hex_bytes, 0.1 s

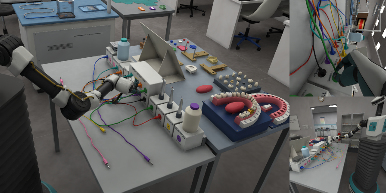R 47 910 1365, 69 62 38, -48 0 88, 0, tips 16 40 123, 16 56 124, 6 45 64, -10 42 56, -22 41 51. Base. Camera 1022, 5 57 82, 100 -9 0

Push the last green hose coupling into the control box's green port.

7EE7FD82A800800800FFF800800800800800800800800800800800800800800800800800800
